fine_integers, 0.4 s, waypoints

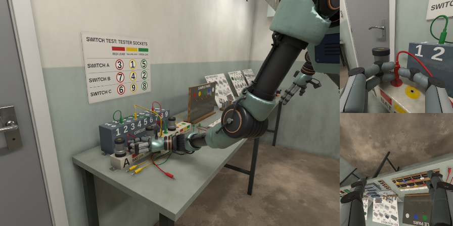R 428 -293 223, 42 -15 -89, -6 98 -19, 126, tips 0 -75 146, 12 74 147, -12 74 147. L 516 552 75, 37 93 -1, 93 -37 -2, 5, tips 0 12 131, 12 -10 131, -12 -10 131. Base. Camera -227 696 420, 88 -39 -28, -40 -91 1
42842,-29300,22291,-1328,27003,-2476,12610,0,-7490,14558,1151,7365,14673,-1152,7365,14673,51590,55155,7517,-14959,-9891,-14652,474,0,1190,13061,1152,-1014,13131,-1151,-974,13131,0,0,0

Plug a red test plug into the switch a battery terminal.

42796,-29314,22304,-1328,27008,-2471,12610,0,-7487,14559,1151,7361,14675,-1152,7361,14675,51744,55099,7508,-14957,-9876,-14629,0,0,-505,11833,1152,375,12275,-1151,394,12286,1,3,3
